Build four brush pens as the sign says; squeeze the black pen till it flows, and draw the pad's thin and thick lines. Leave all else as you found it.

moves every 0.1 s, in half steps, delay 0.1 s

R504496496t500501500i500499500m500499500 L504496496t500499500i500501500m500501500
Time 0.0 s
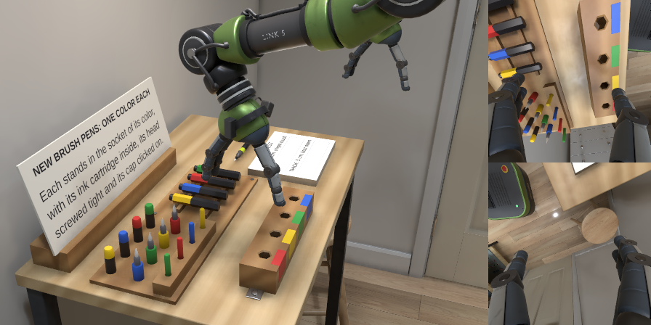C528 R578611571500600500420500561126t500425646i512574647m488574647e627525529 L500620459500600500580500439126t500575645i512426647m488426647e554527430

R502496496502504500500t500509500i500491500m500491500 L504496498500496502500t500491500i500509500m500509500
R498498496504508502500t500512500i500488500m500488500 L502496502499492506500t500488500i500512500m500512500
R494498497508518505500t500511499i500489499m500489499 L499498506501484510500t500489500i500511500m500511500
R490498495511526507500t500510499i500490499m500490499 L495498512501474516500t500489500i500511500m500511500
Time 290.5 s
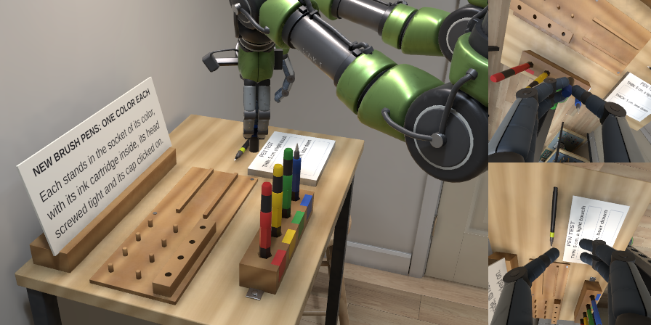C528 R513610540500600499600500493030t500476645i512523647m488523646e598561486 L509595467499600492495508600003t500510644i512491646m488488646e562560388

L582492531
L556496521
L529500511
L512500503
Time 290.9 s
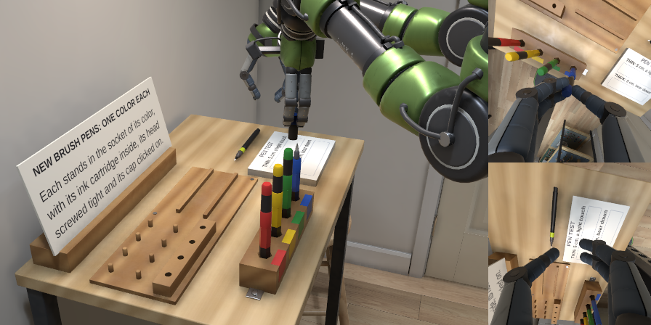C528 R513610540500600499600500493030t500476645i512523647m488523646e598561486 L522594473499600492497508600003t500510644i512491646m488488646e565561387

L502500498502500498500
hold
Lt500484493i500515493
hold
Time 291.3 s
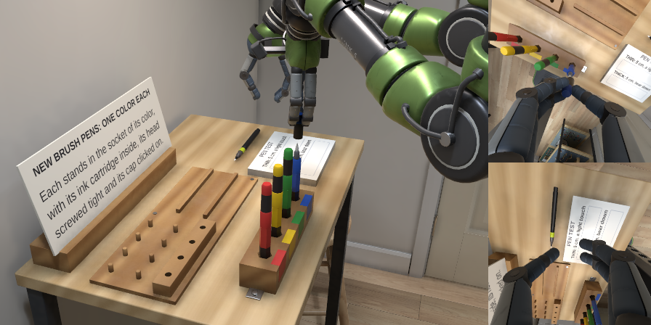C528 R512610540500600499600500493030t500476645i512523647m488523646e598561486 L524594473499600492497508600003t500510644i512491646m488488646e565561387

hold
hold
hold
L502506498494502499500t500482492i500516492m500518492
L502514498490502499500
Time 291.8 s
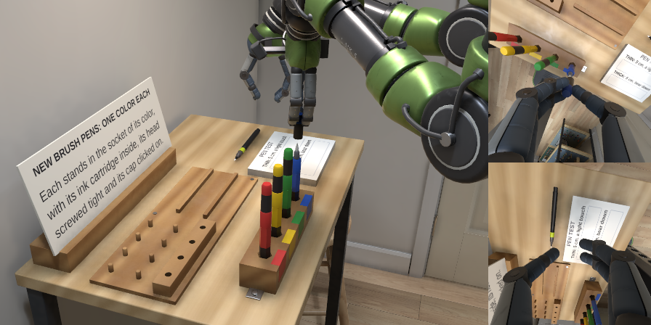C528 R513610540500600499600500493030t500476645i512523647m488523646e598561486 L524594473499600492497508600004t500511644i512491646m488489646e565560388

L502524500
L502530500494500499500
L502536498
L502536496
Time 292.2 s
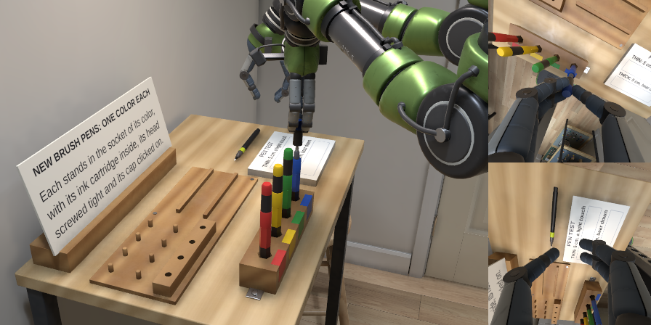C528 R513610540500600499600500493030t500476645i512523647m488523646e598561486 L524599474500599487498513599003t500511644i512491646m488489646e564560389

L502532496
L500526496
L500520498
L500520498
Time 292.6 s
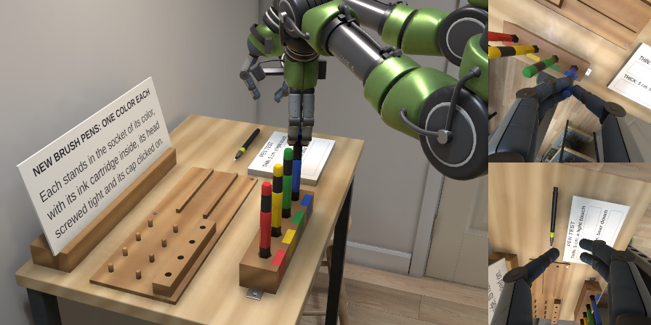C528 R513610540500600499600500493030t500476645i512523647m488523646e598561486 L524604473500599487498513599003t500511644i512491646m488489646e565560388

L502524496
L503526494
L503526494t500480489m500516493
hold
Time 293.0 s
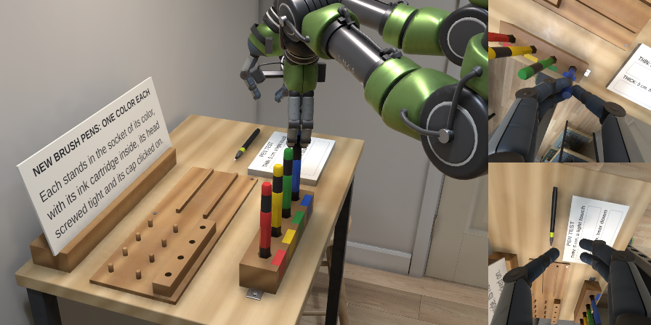C528 R513610540500600500600500493030t500476645i512523647m488523646e598561486 L523605474500599487498513599002t500510644i512491645m488490645e565560388

hold
hold
L503506492t500486493i500512495m500513495
L503496492t500495499i500505499m500505499
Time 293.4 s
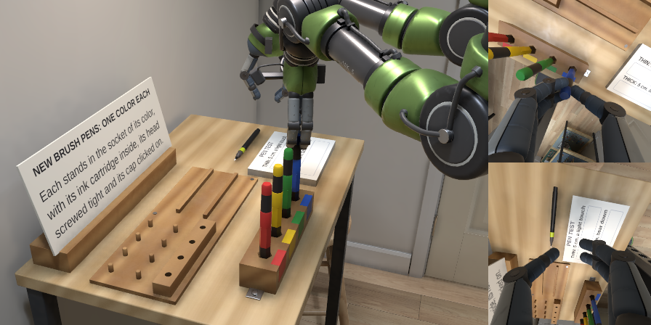C528 R513610540500600500600500493030t500476645i512523647m488523646e598561486 L523606474500599487498513599002t500509643i512490645m488489646e565560389

L503494494t500501500i500499500m500499500
Lt500502500i500498500m500498500
Lt500503499i500497499m500497499
Lt500504500i500496500m500497500
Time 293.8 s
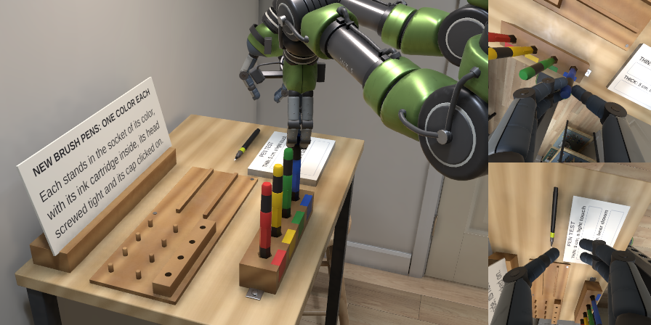C528 R512610540500600499600500493030t500476645i512523647m488523646e598561486 L523605474500599487498513599007t500511643i512488645m488486646e565560388

Lt500508501i500492501m500493500
Lt500508502i500490502m500492501
Li500494501m500495500
Lt500503501m500499500
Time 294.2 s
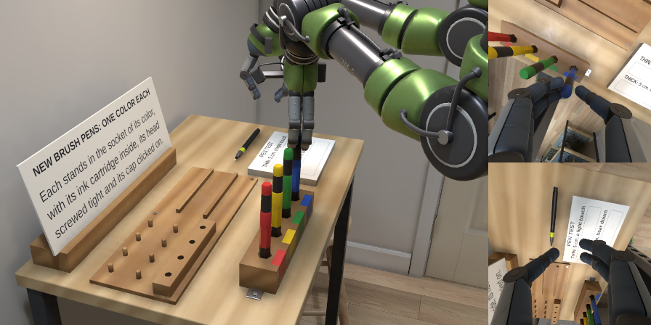C528 R513610540500600499600500493030t500476645i512523647m488523646e598561486 L524605473500599487498513599022t500519645i512480646m488479646e565560388

Lt500502501
hold
hold
R496510498500504500500t500502500i500499500m500499500 L502484496
R488524499500508500500t500503499i500497499m500498500 L502466498502502502500t500499500m500499500
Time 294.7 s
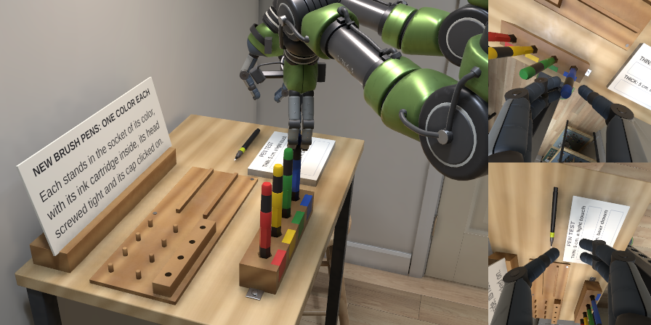C528 R512610540500600499600500492030t500476645i512523647m488523646e598561486 L524605473500599487498513599025t500522646i512479646m488479646e565560388

R472548501500516500500t500503500i500496500m500497500 L498442502507508509500t500495499i500503500m500502500
R459568504500524500500t500502500i500498500m500499500 L495430506515514515500t500498500i500502500
R453582506500530500500t500505499i500496499m500496499 L491442511524524524500t500495498i500503499m500503499
R453582506502530500500t500501500i500499500m500499500 L487464515532530529500t500501500i500501500m500501500
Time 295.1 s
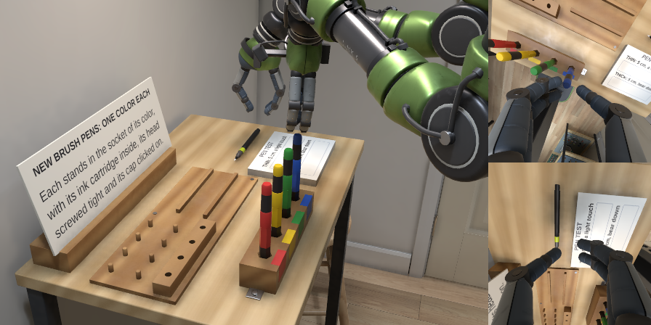C528 R506622541501600499598499479023t500480645i512519646m488520646e594560488 L522594475491599495505505600020t500518645i512481646m488481646e566561387

R462566503502524502500t500503499i500496499m500497499 L484482519535534533500
R474544500502516502500t500500501i500499500m500500501 L482490518535536535500
R488522499t500499501i500501501 L484492519535536537500
R496508498i500502501 L484494519535536535500
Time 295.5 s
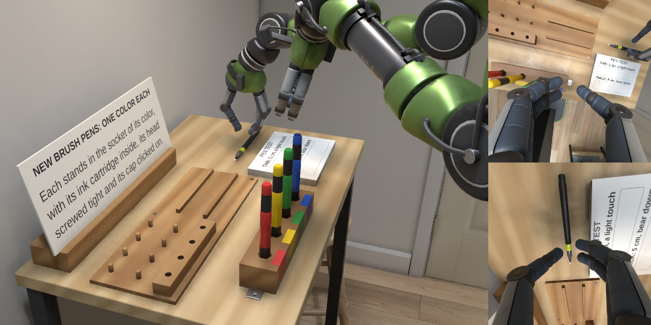C528 R500631542500600499595500467020t500481645i512518646m488519647e588559490 L519591480471594520528488595021t500520645i512481646m488481646e570562378

L482494520537536535500
L480496520537536535500
L480496520537536535500
L480496520537536535500
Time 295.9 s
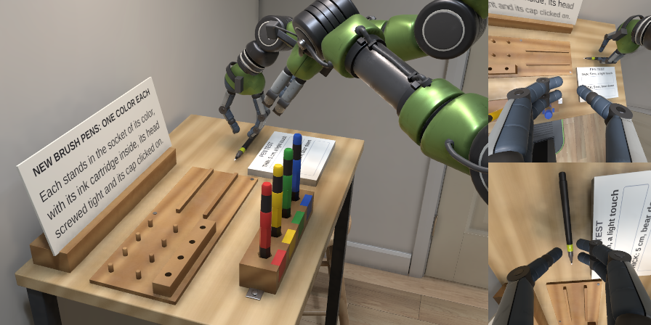C528 R500632542500600499595500467022t500480646i512519647m488519647e588559491 L515590484461581545550478584021t500520645i512481646m488481646e574562372

L480496520535538535500
L480496520535538537500
L480496522537536537500
L480496522537536537500
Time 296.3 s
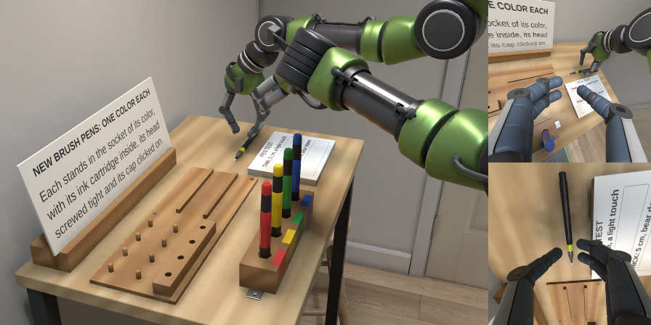C528 R500632542500600500595500467022t500480646i512519647m488519647e588559490 L511589489460556572575475561021t500520645i512481646m488481646e575562371

L480494522537536535500
L478494522537538535500
L476494524537536535500
L476494524537536537500
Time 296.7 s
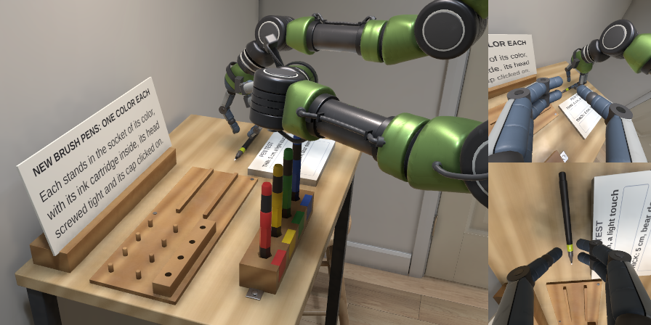C528 R500632542500600500595500467022t500480646i512519647m488519647e588559490 L507588494469529591591482537021t500520645i512481646m488481646e569562377

L478494524535536535500
L480494522533534533500
L484496517526526526500
L491496511518518518500
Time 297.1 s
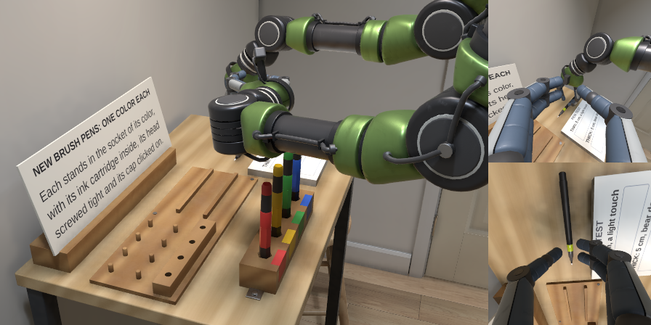C528 R500632542500600500595500467022t500480646i512519647m488519647e588559490 L503587498485505599599497515021t500520645i512481646m488481646e557560387

L496496504509510511500
hold
hold
R502498498 L502500498500500500500
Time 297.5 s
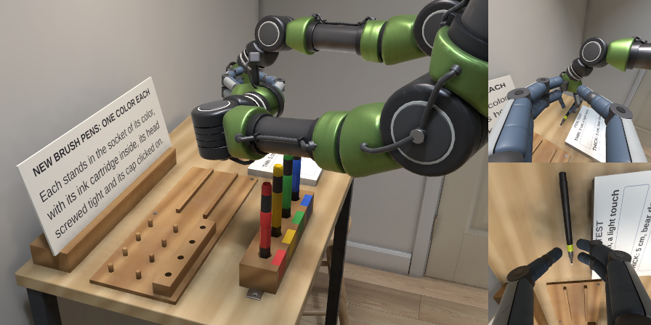C528 R500632542500600499595500467022t500480646i512519647m488519647e589559490 L503587499490500599599501510021t500520645i512481646m488481646e554559389

hold
hold
L502498498
hold
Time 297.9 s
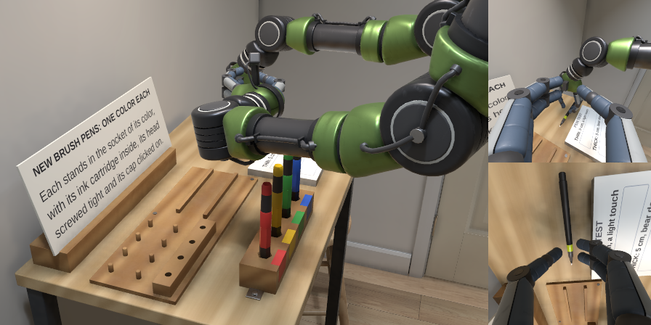C528 R500632542500600499595500467022t500480646i512519647m488519647e589559490 L503587499489500599599501511021t500520645i512481646m488481646e554559389

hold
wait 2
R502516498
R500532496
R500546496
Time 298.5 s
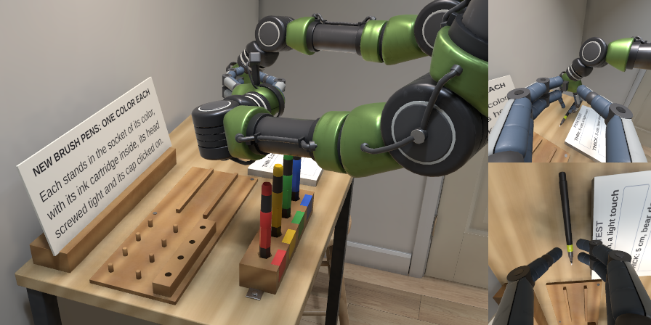C528 R500633542500600499595500467022t500480646i512519647m488519647e588559491 L503587499489500599599501511021t500520645i512481646m488481646e554559389

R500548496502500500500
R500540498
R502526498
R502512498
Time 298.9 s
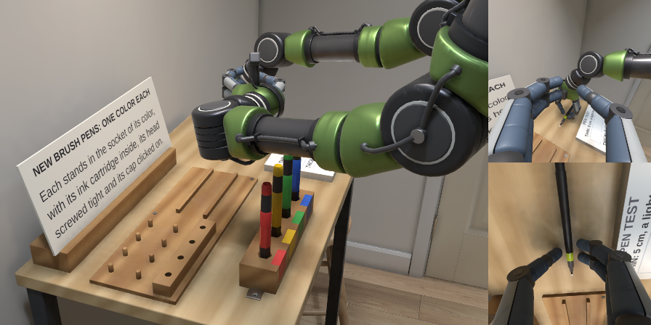C528 R500642541500600500595500467022t500480646i512519647m488519647e586558492 L503587499489500599599501511021t500520645i512481646m488481646e554559389

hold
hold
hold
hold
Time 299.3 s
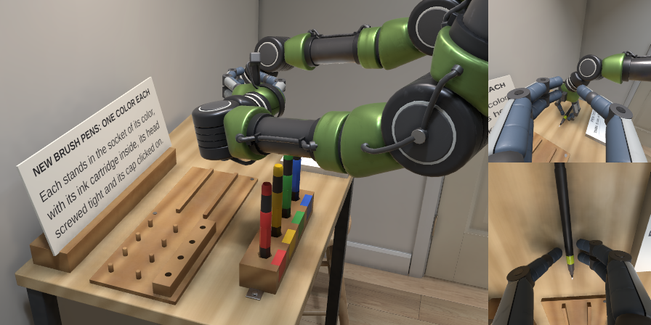C528 R500642541500600500595500467022t500480645i512519647m488519647e586558492 L503587499489500599599501511021t500520645i512481646m488481646e554559389

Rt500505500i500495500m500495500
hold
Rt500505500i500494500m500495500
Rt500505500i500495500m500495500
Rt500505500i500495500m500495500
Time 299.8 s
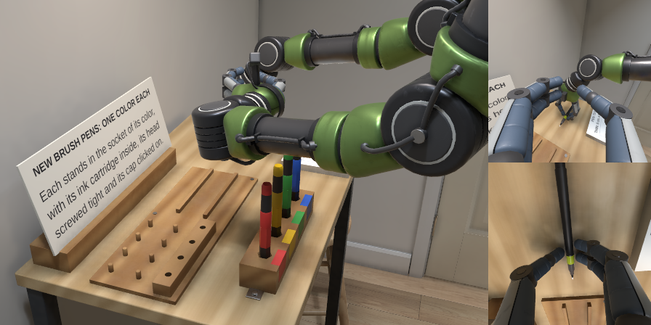C528 R500642541500600500594500467014t500484646i512515647m488515647e586558492 L503587499489500599599501511021t500520645i512481646m488481646e554559389

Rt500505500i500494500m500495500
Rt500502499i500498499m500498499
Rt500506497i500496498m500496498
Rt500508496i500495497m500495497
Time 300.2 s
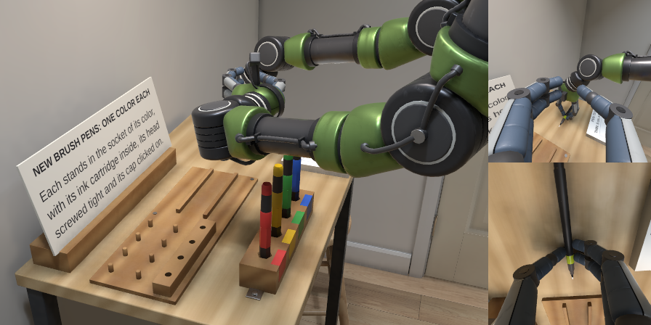C528 R500642541499600500594501467010t500486646i512512647m488512647e586558492 L503587499489500599599501511021t500520645i512481646m488481646e554559389

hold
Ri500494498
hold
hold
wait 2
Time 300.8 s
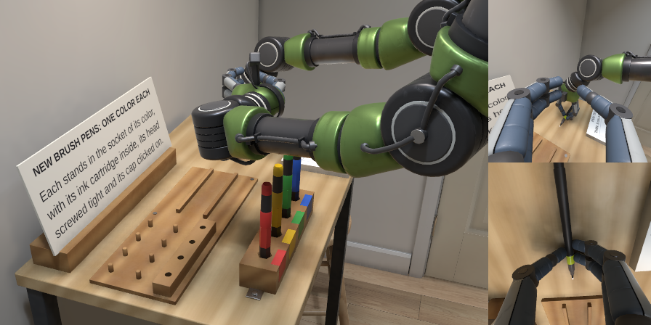C528 R500642541500600500594500467008t500487645i512512646m488512646e586558492 L503587499489500599599501511021t500520645i512481646m488481646e554559389

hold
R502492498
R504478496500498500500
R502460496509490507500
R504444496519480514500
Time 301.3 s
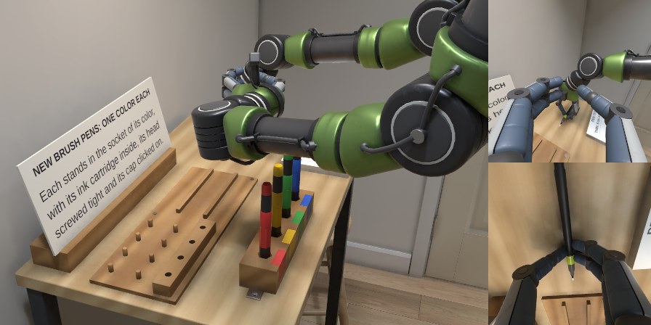C528 R500639541499600502595502469008t500487645i512512647m488512646e588559491 L503587499489500599599501511021t500520645i512481646m488481646e554559389

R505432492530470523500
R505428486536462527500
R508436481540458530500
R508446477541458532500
